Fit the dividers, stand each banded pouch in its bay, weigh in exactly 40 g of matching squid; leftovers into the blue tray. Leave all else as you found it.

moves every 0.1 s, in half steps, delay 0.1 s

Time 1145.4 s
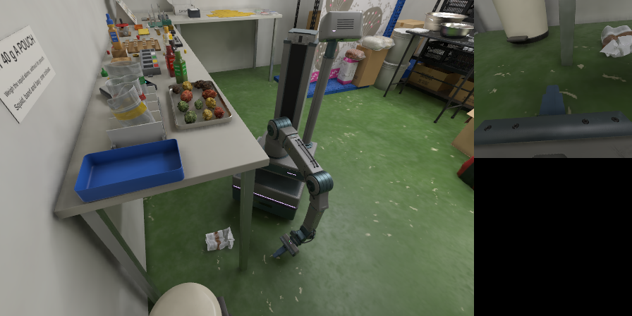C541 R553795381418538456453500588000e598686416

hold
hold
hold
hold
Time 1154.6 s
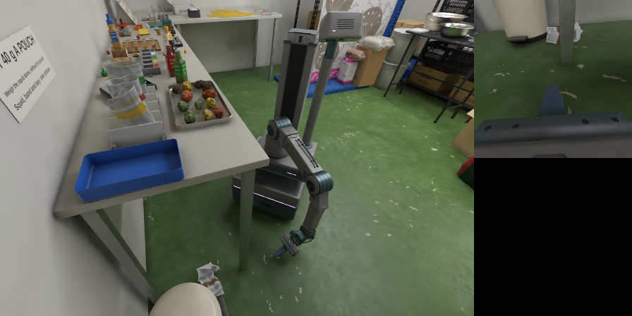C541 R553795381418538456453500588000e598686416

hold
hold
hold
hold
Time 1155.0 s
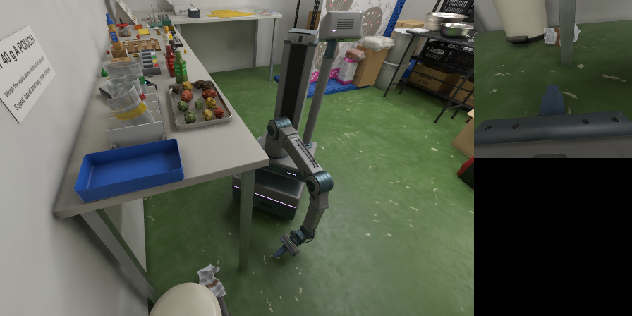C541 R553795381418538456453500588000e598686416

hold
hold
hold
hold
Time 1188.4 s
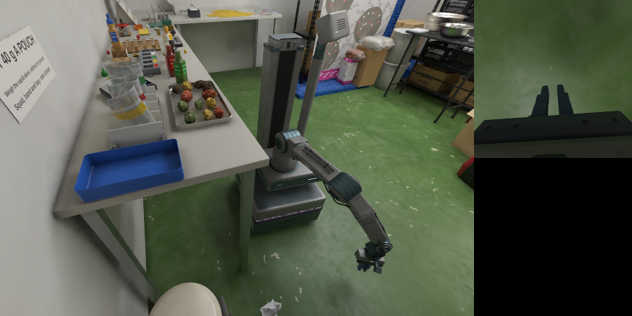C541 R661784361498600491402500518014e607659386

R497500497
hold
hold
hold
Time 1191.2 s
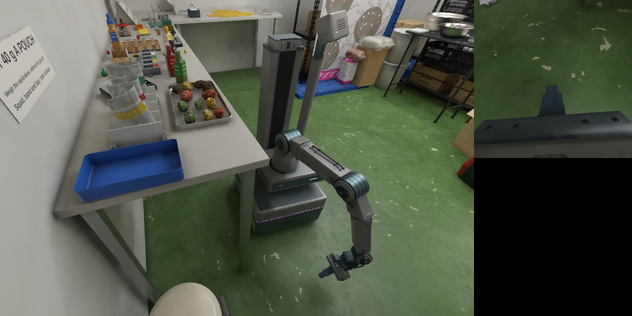C541 R604785353437577491482497598000e615661389

R422512498494528523500
R415514499500524525500
R412518499501522527500
R414520501501522527500
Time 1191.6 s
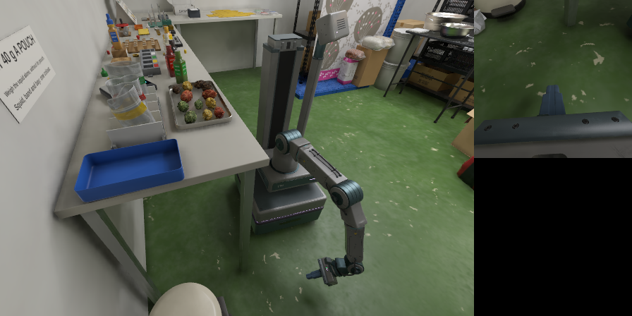C541 R588788352424565502501498600000e612670387

R415520502501522527500
R418520502503522525500
R425520501501520524500
R435516502501518521500
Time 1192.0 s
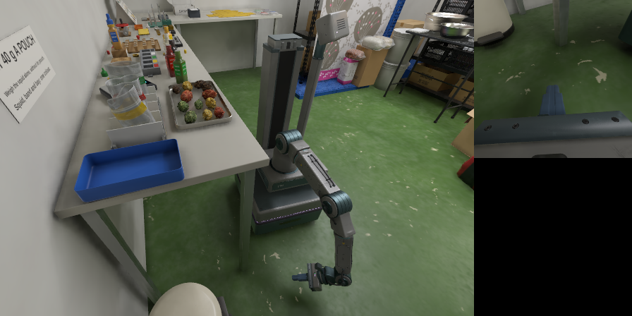C541 R571792352415550515517499599000e607685386

R462508501501510513500
R486504500
hold
R500500500
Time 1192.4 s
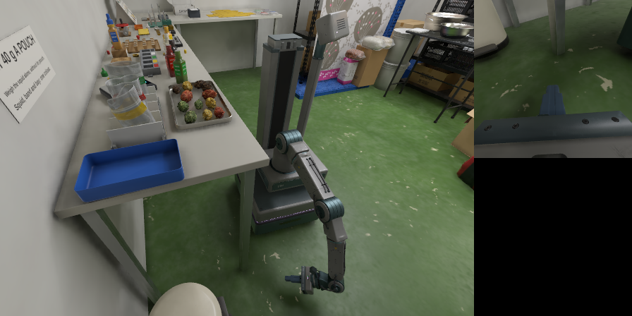C541 R564794352413544521523500597000e602695386

hold
hold
hold
hold
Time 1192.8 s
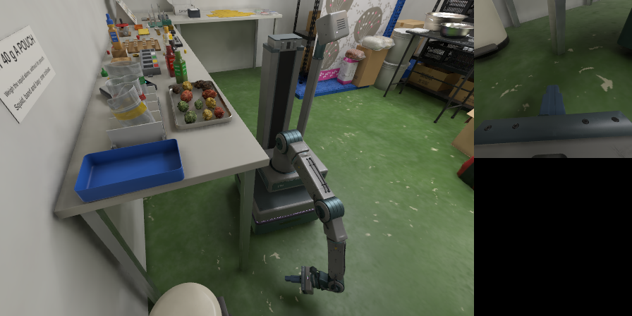C541 R564794352412544521523500597000e602694386

hold
hold
hold
hold
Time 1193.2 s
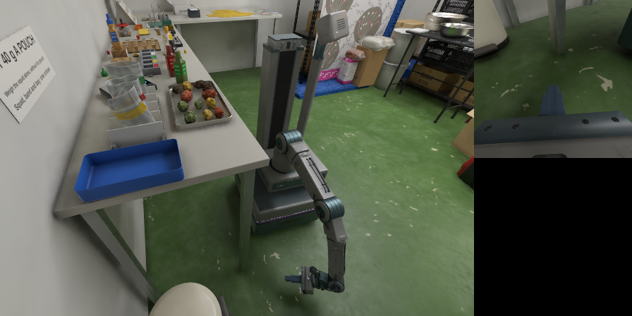C541 R564794352412544521523500597000e602694386

hold
hold
hold
hold
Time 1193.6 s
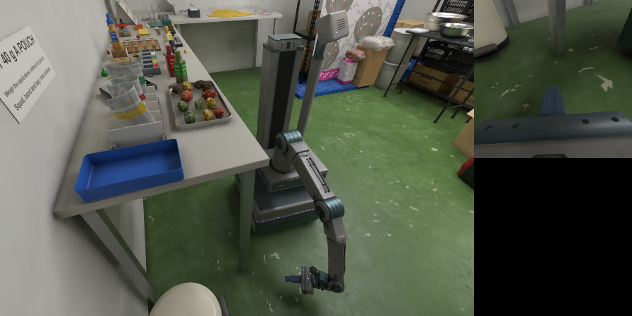C541 R564794352412544521523500597000e602694386

hold
hold
hold
hold
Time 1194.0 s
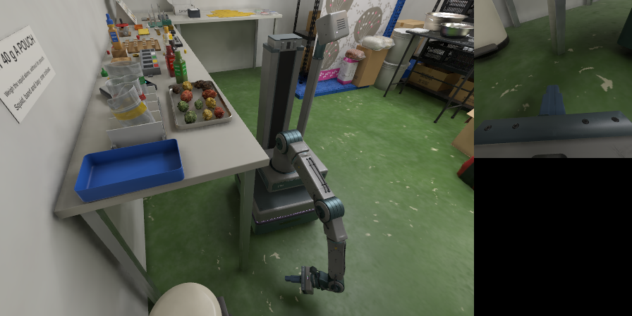C541 R564794352412544521523500597000e602694386

hold
hold
hold
hold
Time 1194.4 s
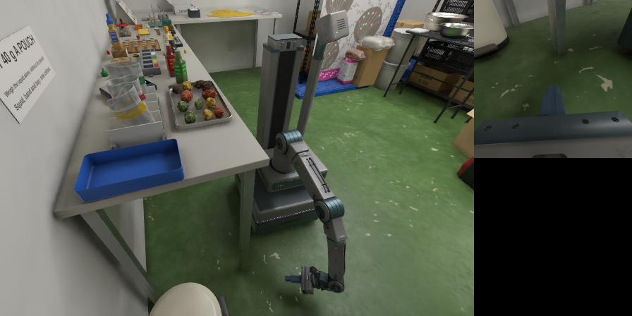C541 R564794352412544521523500597000e602694386

hold
hold
hold
hold
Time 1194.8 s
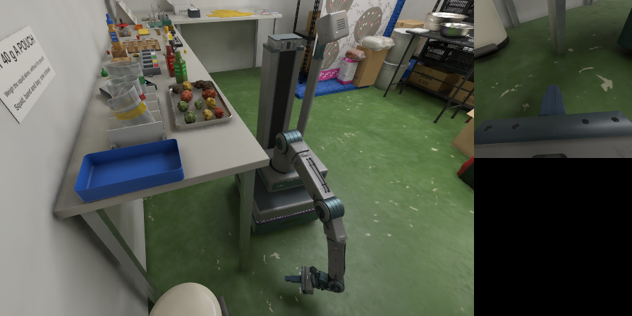C541 R564794352412544521523500597000e602694386

hold
E497499
E480495
E452488
E417479
E385471
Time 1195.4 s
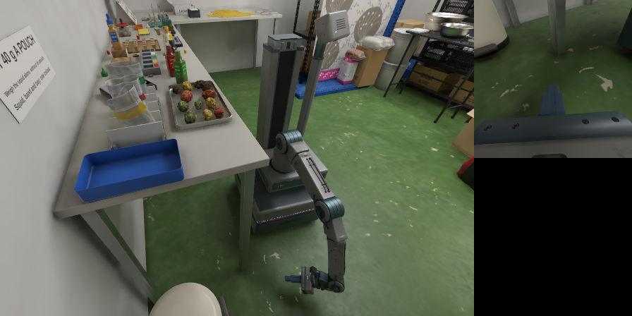C541 R564794352412544521523500597000e602694386

E360465
E346461
E344461
E355463
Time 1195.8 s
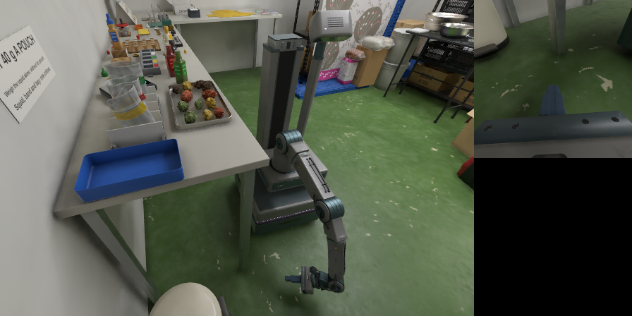C541 R564794352412544521523500597000e602694386

E377469
E409477
E445486
hold
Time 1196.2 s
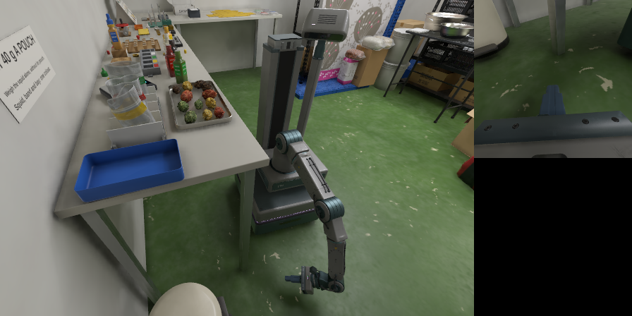C541 R564794352412544521523500597000e602694386

hold
hold
hold
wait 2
R503476503500490491500
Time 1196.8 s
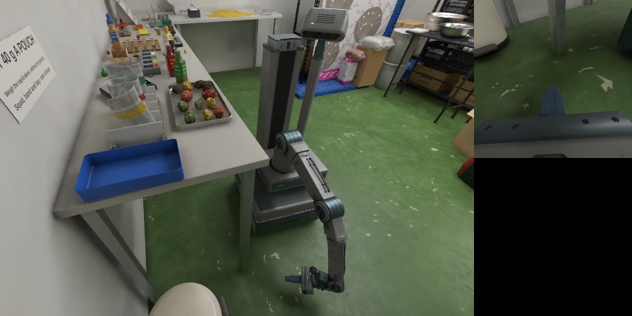C541 R564794352412544521523500597000e602694386

R509450509501478484500e516380482
R514428511503472477500
R514430516504470476500
R516426515504470476500
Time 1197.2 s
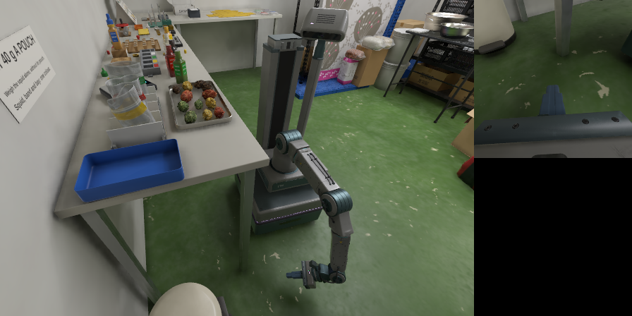C541 R566786354415552511511497599000e605676384

R515426518504470476500
R515426518504470474500
R515426518504470476500
R515426518504470476500
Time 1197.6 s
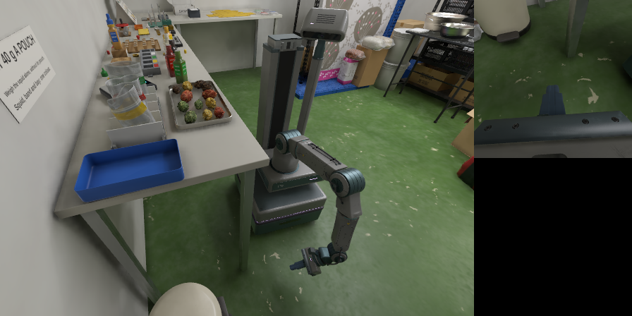C541 R568772357423564497491495599000e606648387

R515426518504470476500
R515424519504470476500
R514426520504470476500
R513426523504470476500
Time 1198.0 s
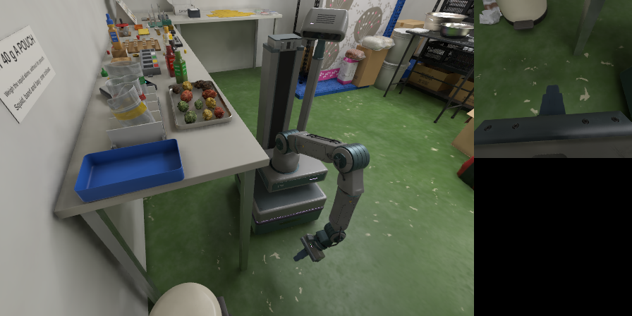C541 R572755361440578482467496594000e604625395

R510426526505470478500
R508418536510468482500
R503408545514466487500
R501402550517466488500
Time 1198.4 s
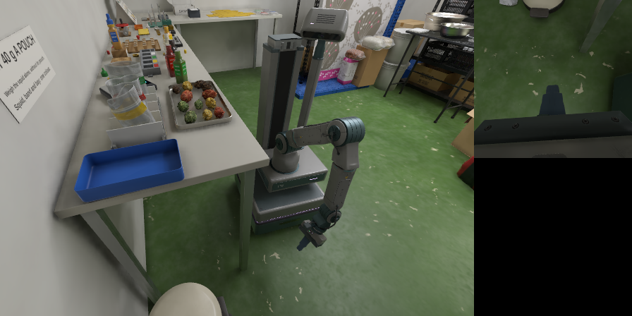C541 R574740367458587474446499584000e596604407

R496404554517466490500
R495406557518466492500
R494406560518466492500
R494408560517468490500
